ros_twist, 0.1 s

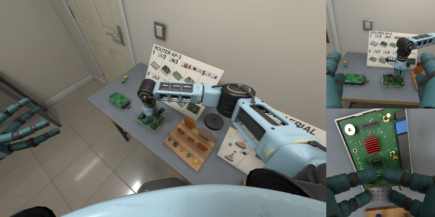R 463 -1 899, 2 -2 -100, 55 -83 3, 6, tips 19 -12 107, 19 10 105, -19 19 109, -19 -20 109. L 339 303 1181, 71 -70 -7, -70 -71 7, 112, tips 19 66 131, 19 -66 131, -19 -66 131, -19 66 131. Base. Camera 124 -9 1455, 57 -8 -81, -14 -99 0

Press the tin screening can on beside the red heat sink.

right_twist: {linear: {x: -0.019, y: 0.021, z: 0.002}, angular: {x: 0.20, y: 0.11, z: 2.01}}
right_gripper: {position: 0.006}
right_thumb: {thumb_x: 0.000, thumb_y: 0.000, thumb_z: 0.000}
right_index: {index_x: 0.000, index_y: 0.000, index_z: 0.000}
right_middle: {middle_x: 0.000, middle_y: 0.000, middle_z: 0.000}
right_ring: {ring_x: 0.000, ring_y: 0.000, ring_z: 0.000}
left_twist: {linear: {x: 0.000, y: 0.000, z: 0.000}, angular: {x: 0.00, y: 0.00, z: 0.00}}
left_gripper: {position: 0.112}
left_thumb: {thumb_x: 0.000, thumb_y: 0.000, thumb_z: 0.000}
left_index: {index_x: 0.000, index_y: 0.000, index_z: 0.000}
left_middle: {middle_x: 0.000, middle_y: 0.000, middle_z: 0.000}
left_ring: {ring_x: 0.000, ring_y: 0.000, ring_z: 0.000}
cmd_vel: {linear: {x: 0.000, y: 0.000}, angular: {z: 0.00}}
